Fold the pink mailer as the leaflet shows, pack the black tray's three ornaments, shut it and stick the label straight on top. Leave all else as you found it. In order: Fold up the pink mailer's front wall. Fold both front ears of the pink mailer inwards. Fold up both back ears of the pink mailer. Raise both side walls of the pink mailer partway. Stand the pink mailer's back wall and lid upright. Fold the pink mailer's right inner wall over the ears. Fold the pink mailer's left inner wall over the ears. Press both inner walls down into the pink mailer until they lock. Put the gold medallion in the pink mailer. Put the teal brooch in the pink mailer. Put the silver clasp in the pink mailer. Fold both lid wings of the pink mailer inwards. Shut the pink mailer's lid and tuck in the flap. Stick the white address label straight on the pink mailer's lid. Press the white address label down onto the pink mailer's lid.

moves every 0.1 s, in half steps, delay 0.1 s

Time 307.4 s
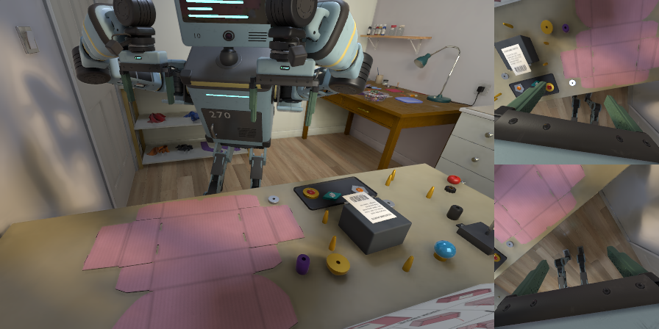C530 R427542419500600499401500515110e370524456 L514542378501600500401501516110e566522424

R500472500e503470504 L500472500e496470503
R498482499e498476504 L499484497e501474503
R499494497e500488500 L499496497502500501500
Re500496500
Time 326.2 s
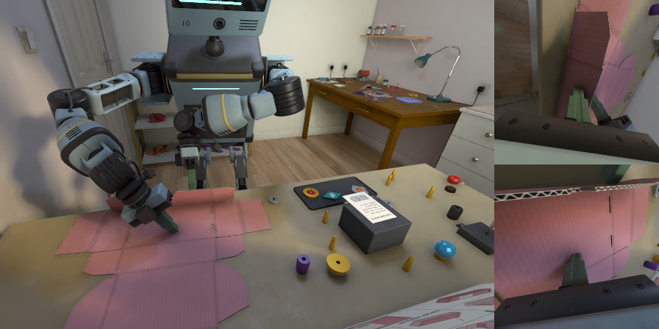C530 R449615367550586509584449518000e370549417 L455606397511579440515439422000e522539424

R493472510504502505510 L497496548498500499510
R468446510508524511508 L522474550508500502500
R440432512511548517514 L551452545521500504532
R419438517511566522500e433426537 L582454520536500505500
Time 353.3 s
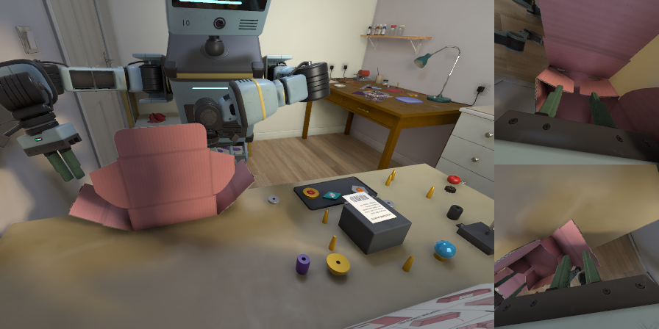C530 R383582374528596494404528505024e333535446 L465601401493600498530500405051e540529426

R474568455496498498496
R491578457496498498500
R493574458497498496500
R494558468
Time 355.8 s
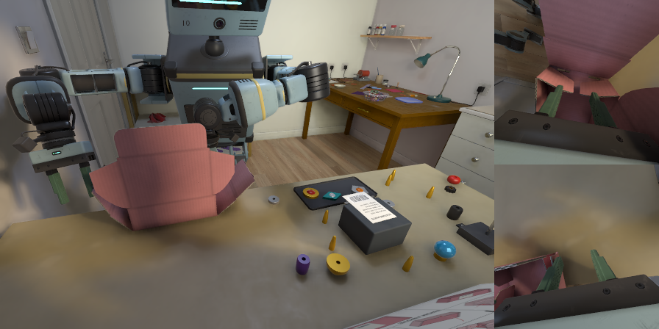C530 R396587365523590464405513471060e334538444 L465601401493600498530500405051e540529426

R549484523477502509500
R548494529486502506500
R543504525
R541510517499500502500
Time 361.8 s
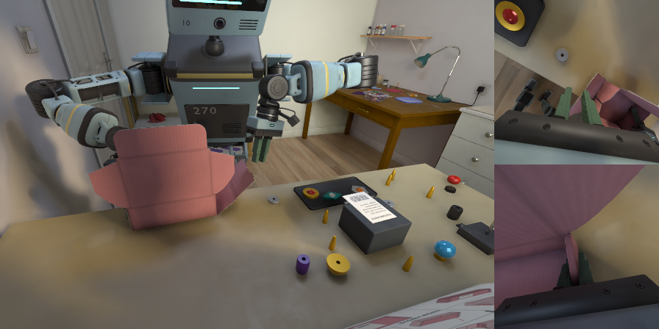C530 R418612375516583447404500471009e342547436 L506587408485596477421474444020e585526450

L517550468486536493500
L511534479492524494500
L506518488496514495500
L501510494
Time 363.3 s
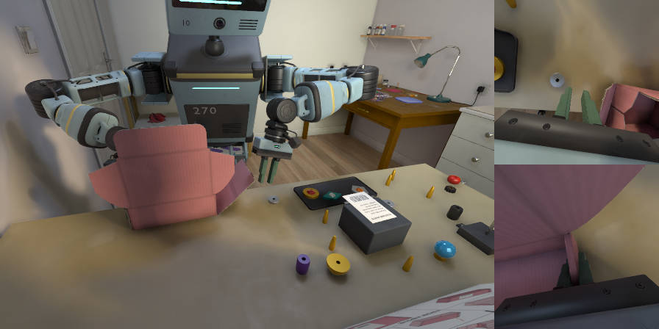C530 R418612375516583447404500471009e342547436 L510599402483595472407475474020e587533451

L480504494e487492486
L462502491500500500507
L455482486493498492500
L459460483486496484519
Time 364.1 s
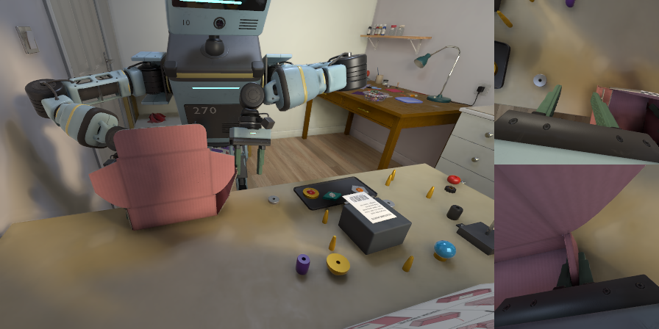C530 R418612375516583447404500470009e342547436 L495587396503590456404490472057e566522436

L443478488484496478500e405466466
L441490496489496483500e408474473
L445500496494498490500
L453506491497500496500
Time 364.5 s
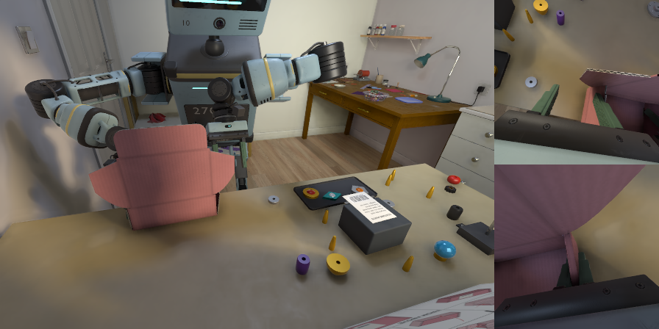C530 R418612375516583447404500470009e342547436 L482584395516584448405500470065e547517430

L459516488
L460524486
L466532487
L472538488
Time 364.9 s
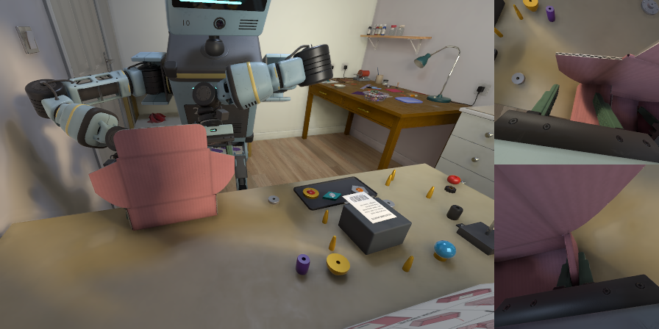C530 R418612375516583447404500470009e342547436 L475587393516583447405500470065e540519428

L480542492
L486546493503500499496
L492546494
L496544495500500500482
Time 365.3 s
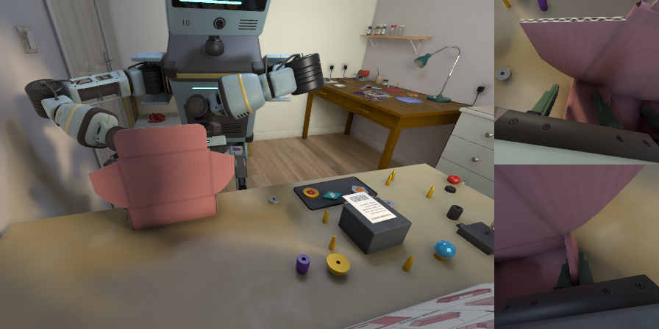C530 R418612375516583447404500470009e342547436 L470597391516584448405500470065e534526426

L497542496500500500500
L497540496503500499470
L505536498503500499500
L507532499500500500492
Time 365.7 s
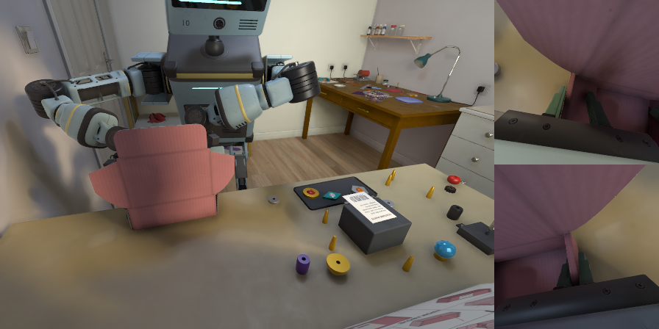C530 R418612375516583447404500470009e342547436 L470603391517584448405500470036e532529425

L507534499
L504534500
L505534498
L503532499
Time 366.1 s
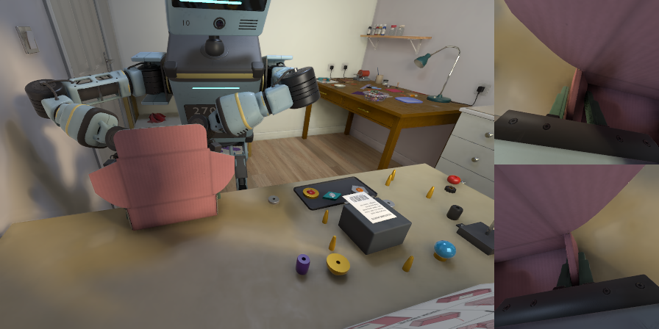C530 R418612375516583447404500470009e342547436 L470610391516584447405499470031e532533424

L501518498
L505512498503500499492
L507506499
R500526500 L510506498502500496490
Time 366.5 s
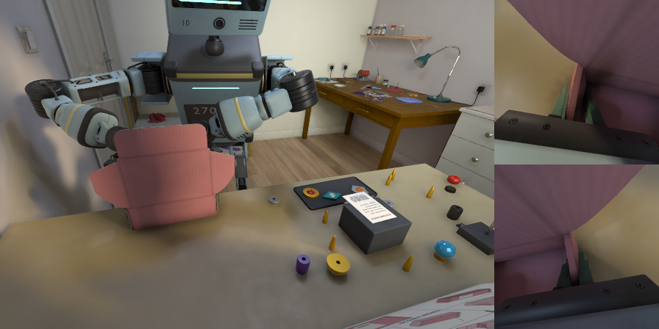C530 R418612375516583447405500470009e342547436 L470612391515584447405498470026e532535424

L510504498502500496490
L512504499502498496490
L510504498503498495490
L507504499503500495491
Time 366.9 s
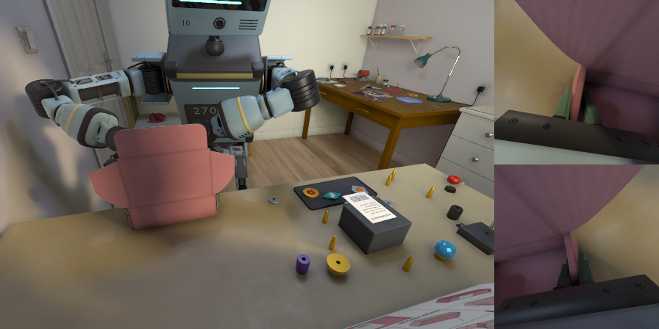C530 R418612375516583447405500470009e342547436 L471612392515583447405498470018e533535424

L505504498502500496492
L504504497504500497493
hold
hold
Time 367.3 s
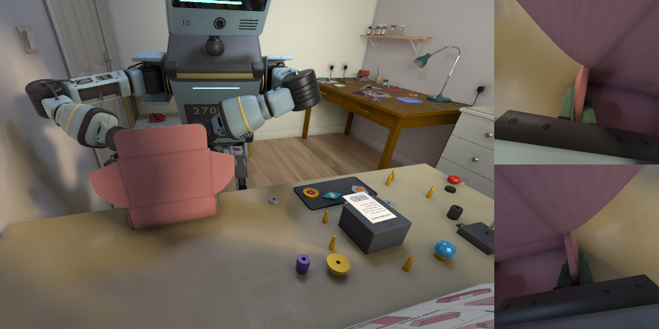C530 R418612375516583447405500470009e342547436 L472612392516584448404500470009e533535424

hold
R500518500 L500510496502498501497
R504510502 L505514496
R520508497502502501500 L521516486502502501500
R539508491502504501500 L543516473502504501500
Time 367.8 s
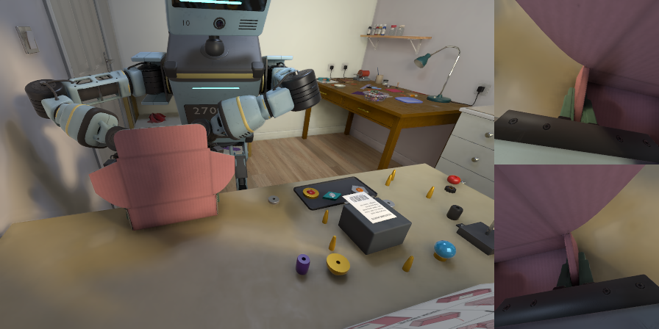C530 R419612375516583447404500471009e343547435 L473612391516584448404500471009e535534424

R557508485502506501500 L562516463502506501500
R566508482503508499500e555504454 L571516458500508500500
R568508481503508499500e562502454 L572516456500508500504
R567508480500508500500 L571516458500508500500
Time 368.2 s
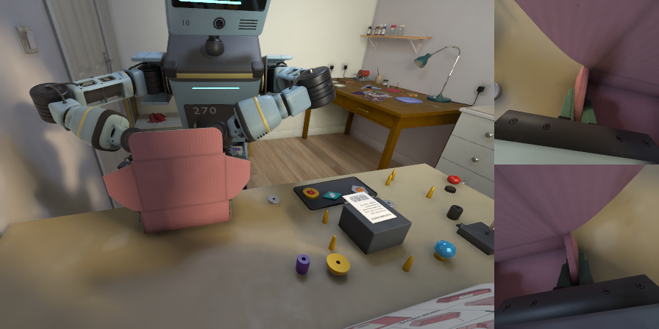C530 R430612371513584447403500477009e351548428 L484612385513584447403500477009e544533426

R557508485500506500500 L561514464500506500500
R547508488500504500500 L548514473500504500500e536498512
R528506494 L529514483e515498506
R513508498 L512516490
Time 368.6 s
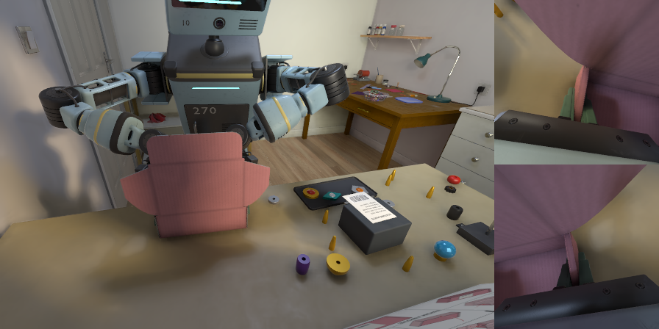C530 R440612368509584446402500482009e363549420 L495612379510584446402500482009e555531430

R505516498 L505524494
R505526498 L505534494
R505536498 L505542494
R504544500500498500503 L505548494502498501510
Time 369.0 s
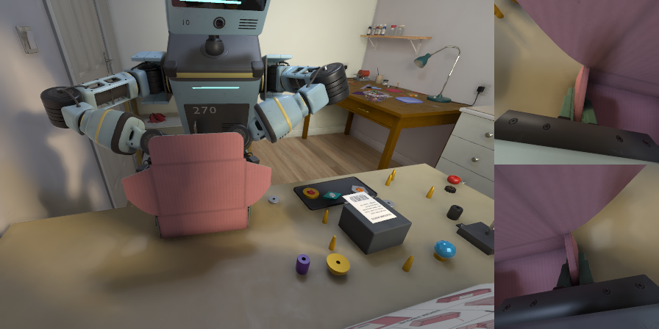C530 R440612368510584446402500482009e363549420 L495613379510583446402500482010e555531430

R503544499500500504500 L507546495504496497500
R501538498498502508506 L509542496502496492506
R500536496495502509500 L511536492498496490500
R500534496493504510500 L511536492497496489500
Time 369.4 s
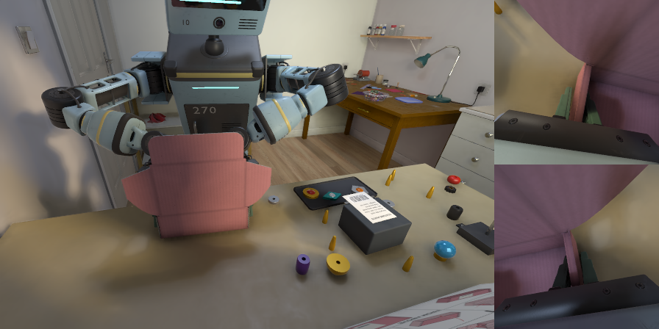C530 R440613369508585448402498482018e364549420 L496614380512585449402503482018e554532429

L509534491
L507534490494496495500
hold
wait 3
R505520496494502499505 L505520491493498501504
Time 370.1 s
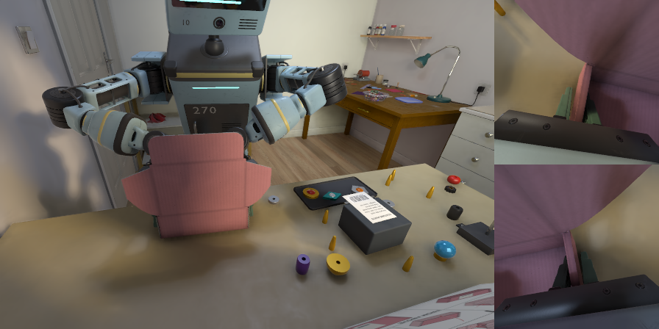C530 R440613369506585448402495482018e365549419 L496614380514585450402505481018e553532429

R505502498497500494500 L504502493491498504500
R503478508495500493500 L502480501491500504500
R499454520 L500458513491500504500
R496434534495500497500 L496438529
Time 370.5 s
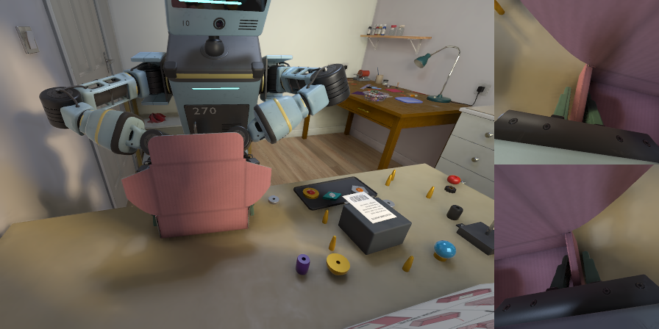C530 R440610370510585448402500481023e362547421 L496612380511585448402501482022e557530430

R492424541 L493428539
R490414536500504500500e479452510 L494420537
R487406525505510496506e484446510 L501416532502498501509e516442522
R472416510516532486500 L534436534511484510500e542456533
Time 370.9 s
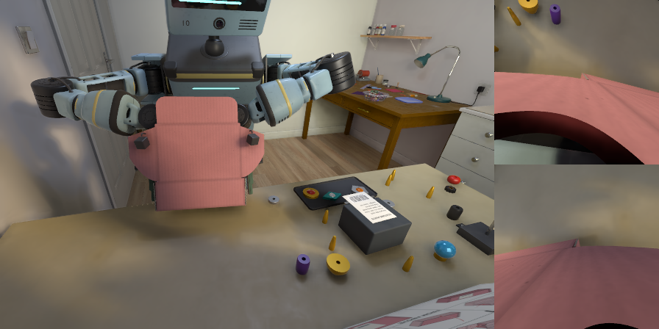C530 R439595377510584447402501482023e358541423 L495597387510584446402500481022e559522433

R454432498529558475500 L570464534518470521515
R442452490534572473500 L599500536524458524500
R421462479535580476500 L632532537530448520500
R496498498501502498500 L500500500499500502500
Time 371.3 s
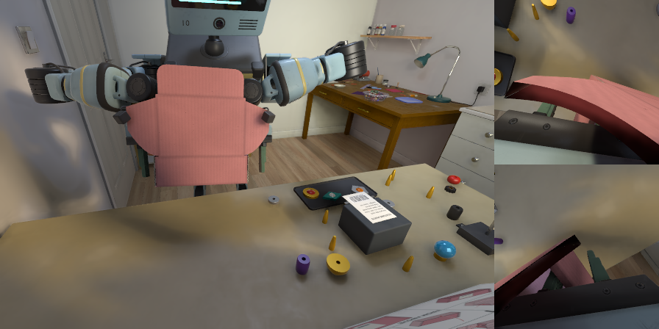C530 R437581381508590457401513508036e358534423 L499586394504589454405489471049e568516439

R496494500
R494498499502502492508 L511502501501498503508
hold
L505504498
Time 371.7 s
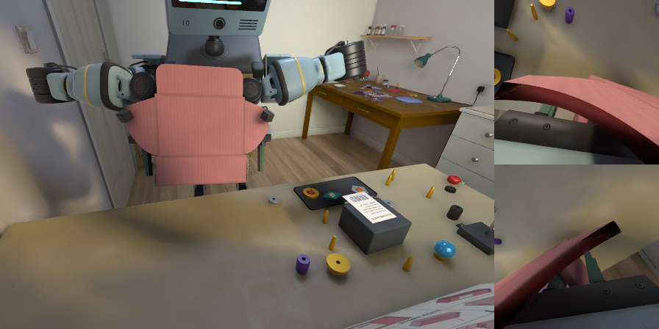C530 R437580381508590457401514509039e357534423 L499585394504589454405489471052e569517440

L501502498500498500500
L503502499
R497510494503500499496 L505510496502500501500
R497524489509502500500 L506522489508500502500
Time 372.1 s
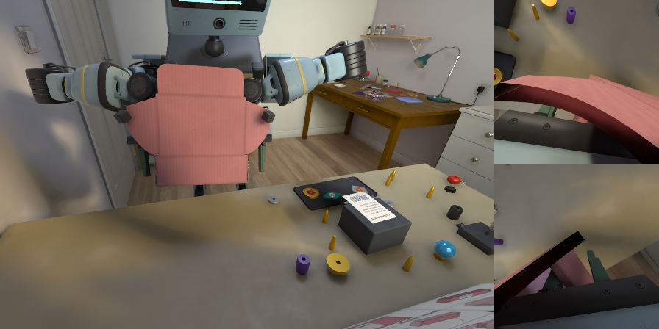C530 R437580381509590457401515509040e357534423 L499585393504589454405489471052e568516440

R498538483514504498500 L507532481513500500500
R496548478519504499500 L510540476518502500500
R497552476519502499500 L509544473519502499500
R497554476519504499500 L509546473519502499500
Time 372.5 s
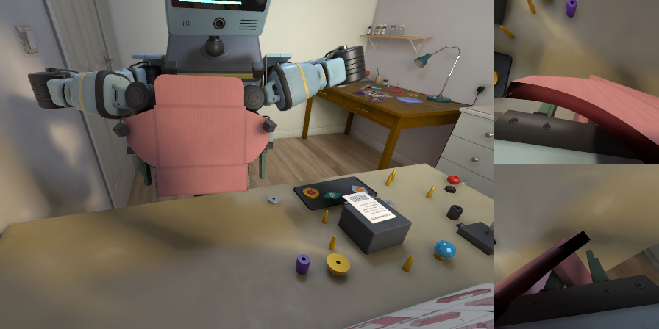C530 R438589377509594468402514512037e360539421 L500592389503593464405492471053e567521437

R497554476521504499500 L509546473520502501500
R499556477521504499500 L511548474520502501500
R498556478519504499500 L510546476519502499500e481524485
R497552480519504499500 L510546476519500499500
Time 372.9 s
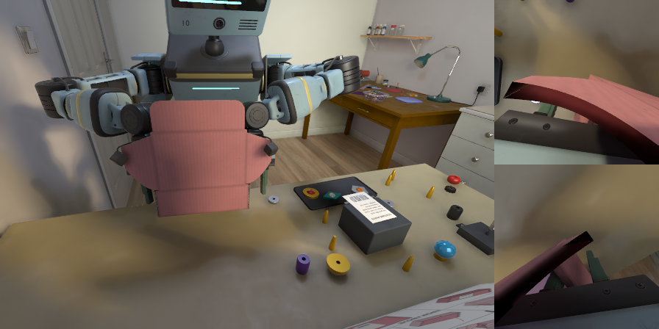C530 R438598373509598480402512515037e364543419 L500600385503597476404496472053e564526434

R495546484514502498500 L508542480513500500500
R497540489507502499500e511512497 L508538489506500501500
R496534495 L507532495503500499500
R495530497 L505530498
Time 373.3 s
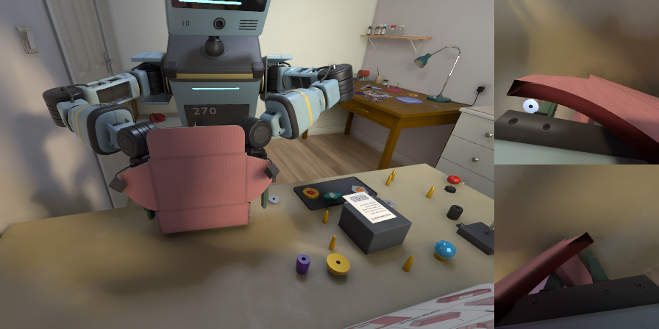C530 R439608370509599490402511517037e369547417 L501608381503599486404499473053e560531431

R495524497 L505524498
R495514497 L505514498
hold
hold
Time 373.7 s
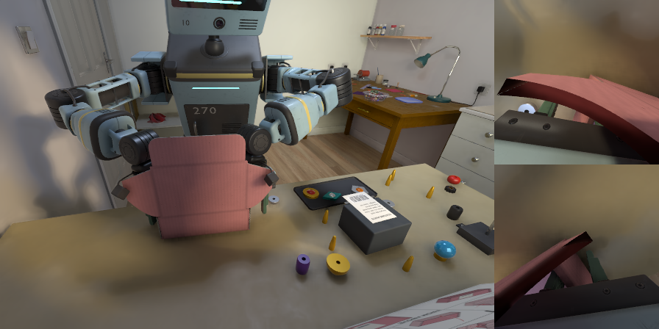C530 R439612370510599489402511517037e369548417 L501612381503599486404499473053e559534431

R496506495496496500503 L501506498496500500500
R498504495487492502500 L498504495488502498491
R503502495476486503500 L495504493479504496500
R506498492469480504500 L491502491472504492500
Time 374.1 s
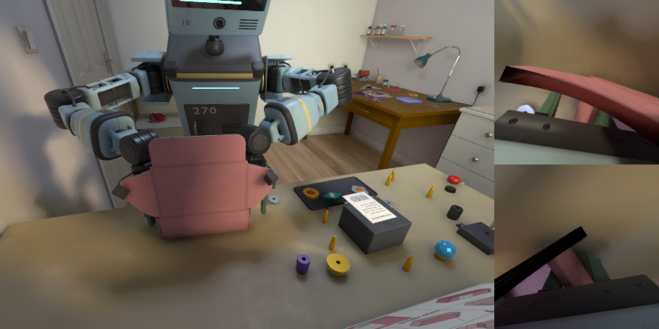C530 R439612370509598486402511514041e368549418 L501613380503598482403499474046e559533431

R509496491466476505500 L485500490470506493500
R509496491462478507500 L483498489470506493497
R508498493464480508500 L485498490470506493500
R507496495470482509500 L487498491472506492500
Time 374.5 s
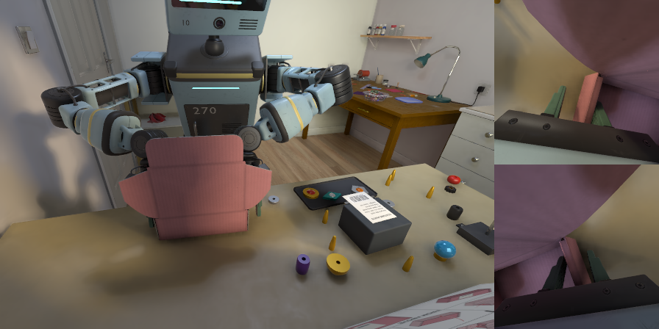C530 R441612368510592462400509495040e365548419 L498613378507592461402498478041e558532431

R506498497478486507500 L490500493480504494500
R505498498485490503500 L493500496488502496500
hold
L498500499498500499500
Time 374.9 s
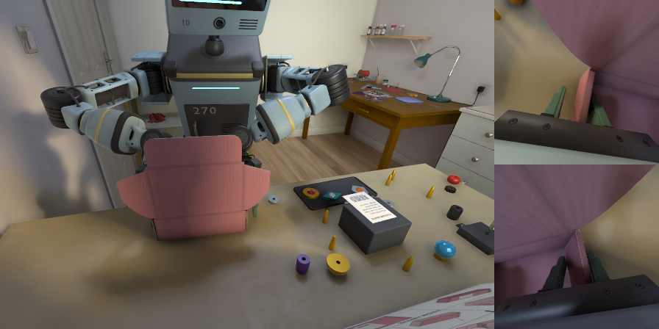C530 R442611367511584447401502483040e364549420 L496612376509584447402500482041e556532430

L501500498
hold
hold
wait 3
L501500503
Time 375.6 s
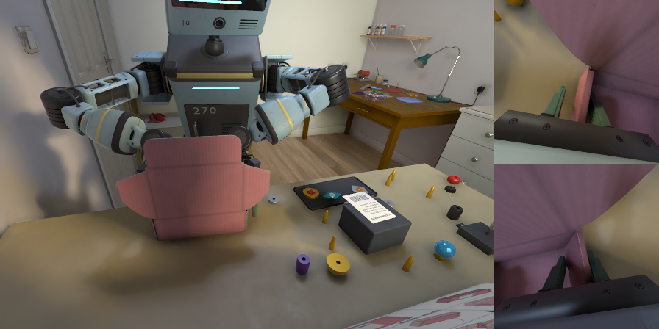C530 R442611367511584447401502483040e364549420 L496612376510584447402500482041e555532430

hold
hold
hold
R495502497499500502495 L498504499500500500490
R490502497499500502490 L496508500
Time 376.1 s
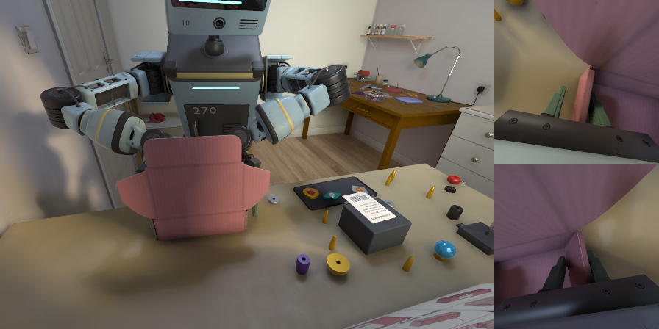C530 R442611367511584447401502483040e364549420 L496612377510584447402500482040e556532430

R489502499 L496514500
R491502500500500500492 L497518501e495506497
R494502499 L499520502e495506497
R496502500500500500490 Le496504498
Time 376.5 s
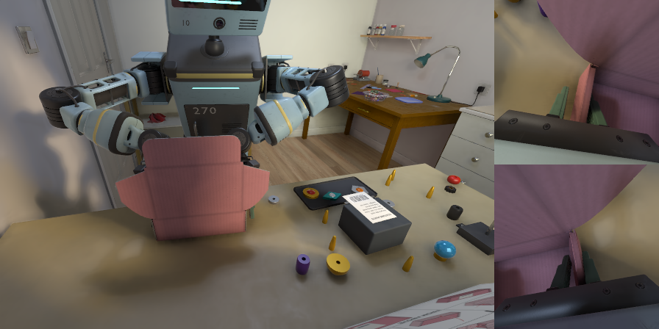C530 R440611367510584447401501483022e363549420 L495614376509584447402499482031e555533429

R495500497500500500487 L502516501
R498500499501500498494
hold
R500500500
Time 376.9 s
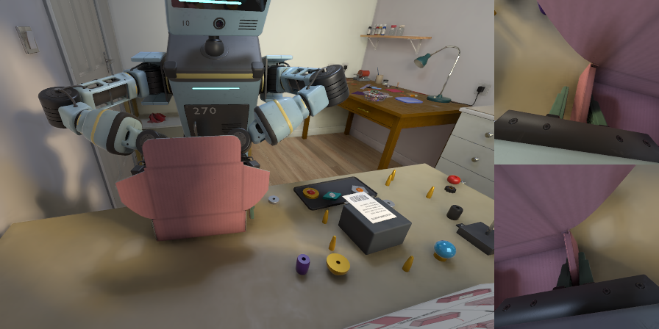C530 R438611367510584446401501484009e362549421 L495614377509585448402499482031e555532429

hold
R500502500501500498497
R500506500500500500500
R498512499
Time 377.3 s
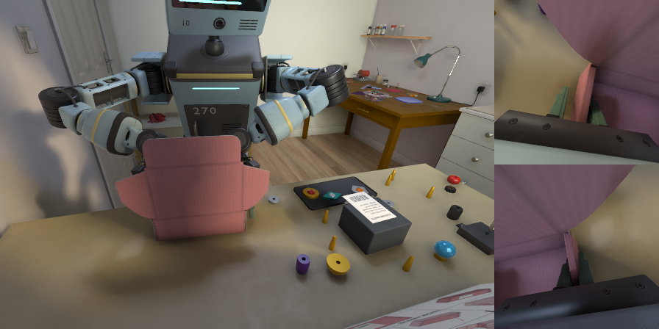C530 R438611367509584446401500484009e362549421 L495614377509585448402499482031e555532429

R498520499500500500500
R498526499
R496534500501500503500
R496542500
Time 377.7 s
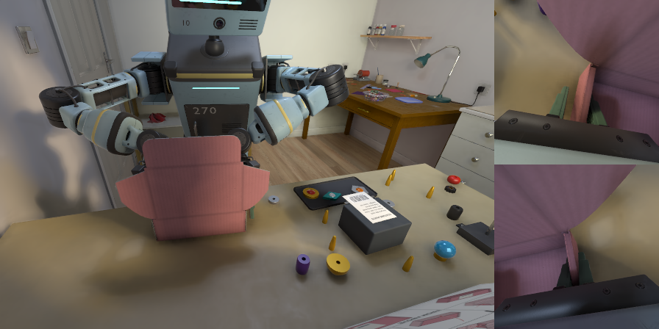C530 R438611367509584446401500484009e362549421 L495614377509585448402499482031e554532429

R496550500501502503500
R496556500503502504508
hold
hold
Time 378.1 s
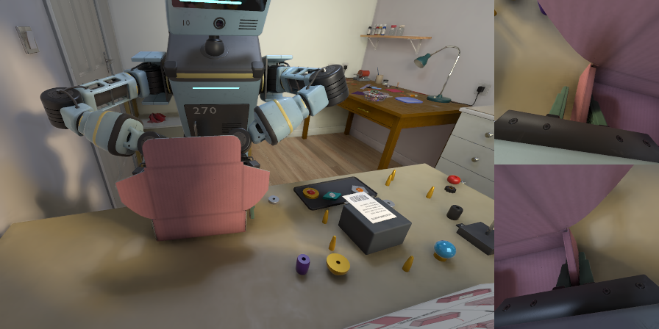C530 R438613367508585448401499484010e363550420 L495614377509585448402499482031e554532429

R496542495
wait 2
R496534495495500502510 L500512500
R497526496496500500515 L500506500
R498512495 L500502500
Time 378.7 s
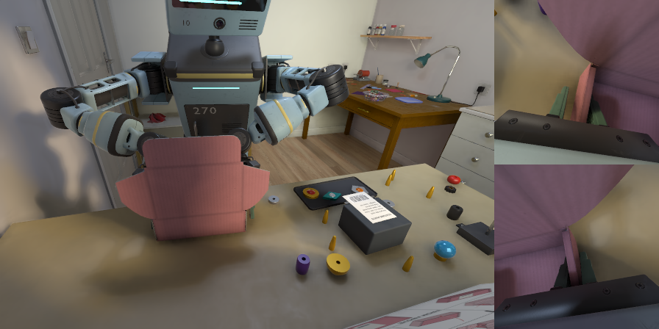C530 R438613367508586449401500483025e363550420 L495614377509585448402499482031e554532429

R500500496493500496506 L498496499
R501492494e494496503 L498494499
R500490496e497490501 L498494499
R501492498 L500496500
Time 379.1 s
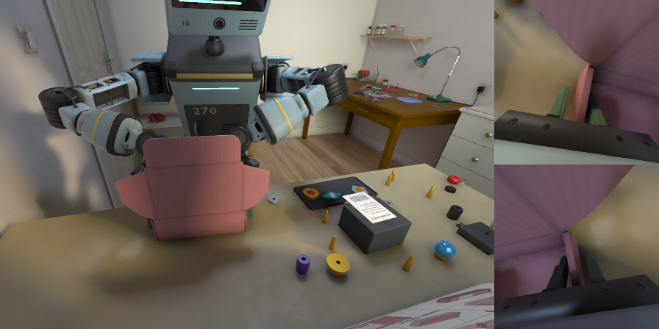C530 R438612367510585448401501483031e362549421 L495613377510584447402500482031e554532429

R500498500498500499500
hold
hold
hold
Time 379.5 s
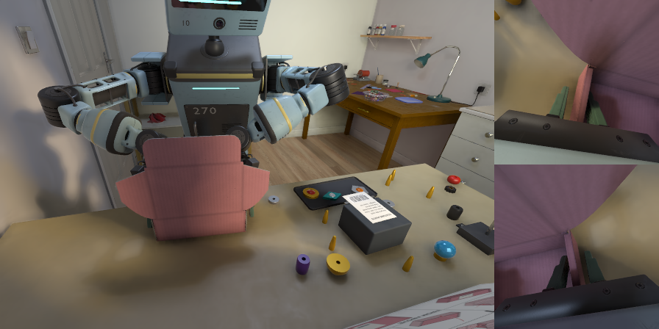C530 R438611367510584447401501483031e362548421 L495612377510584447402500482031e554531429

R499484511 L499484511
R497464523 L496466521
R493444535 L494446533
R492430541 L493434539
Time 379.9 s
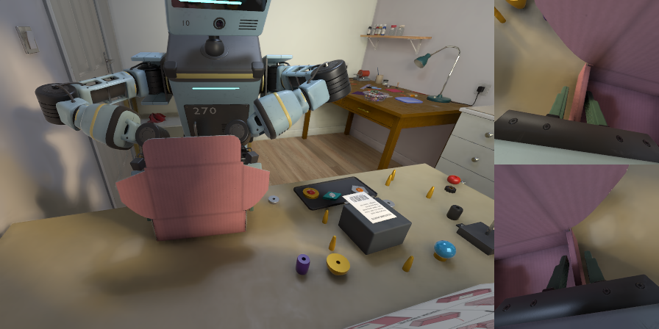C530 R438604371510584447401501483031e359545422 L494605381510584446402500482031e556527430

R492414537501502498500 L494418537
R488406528505508496500 L500414534502496501507
R471416512517532484500 L538438535510482512500
R454434501530556473506e480468517 L576470540519468524509e583488548
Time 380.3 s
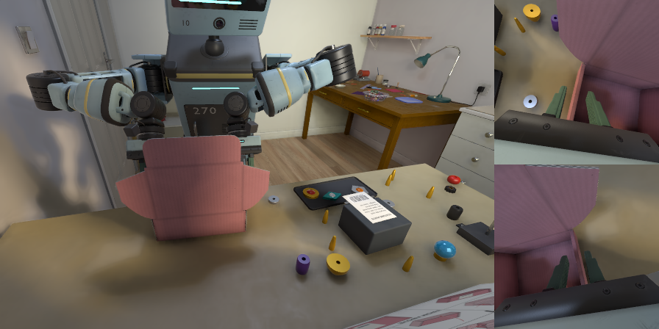C530 R435587377510585448401505489031e355538424 L494590388510585448402498479038e558519433

R449452494535570471500 L598502542525458526500e593504555
R446464490536574474500 L602520542527454525509
R446472492534574477500 L602528542528452524500
R446472492533576481504 L604528543527452521508
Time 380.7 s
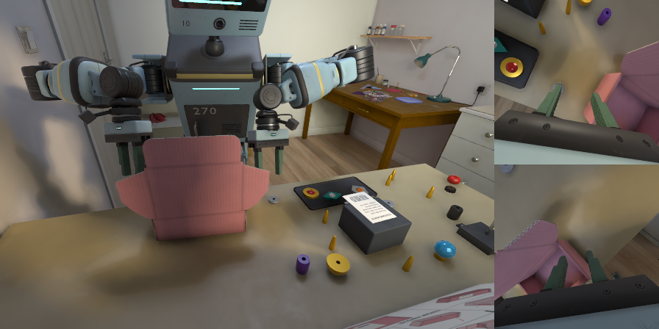C530 R424577376506594468412521543037e351533427 L515591397506594467416487448056e578519445

R446470492532578487500 L606526544527450517500e570526568
R446472490531576492500 L602526542528450515509e560522567
R451474490528572494500 L593524537526454511500e545520557
R458478494523562499500 L580522533523462508500
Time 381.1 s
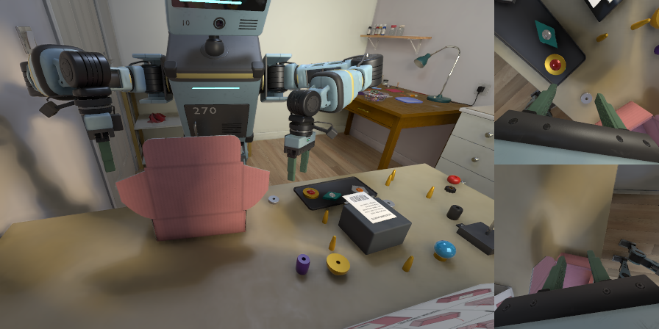C530 R411570374503600491459509591041e351530428 L540597408501600490446492416073e596527463

R471484496518544500500 L557514525518472505500
R481490497511528501500 L535510516511482501500
R490496497505514503500 L517506507504490500500
R494498499502506501500 L508502502503496499500
